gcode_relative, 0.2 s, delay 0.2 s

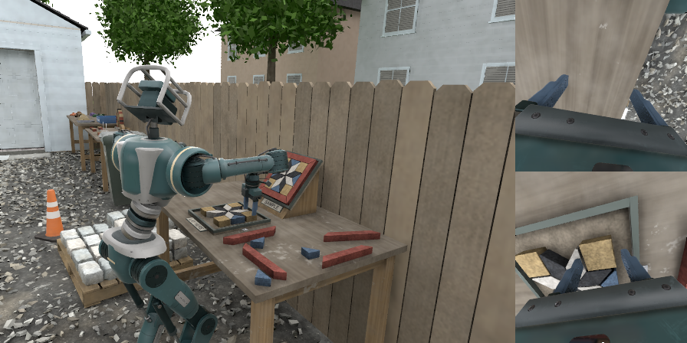R 466 -109 62, 3 9 -100, -26 -96 -10, 68. L 377 323 102, 0 -1 -100, -95 30 0, 110. Base. Camera -683 -1189 623, 72 65 -23, 68 -74 3

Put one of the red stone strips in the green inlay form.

T1 G91 G1 X-4.9 Y-56.1 Z1.8 A-0.6 B0.4 C0.0 S50.5
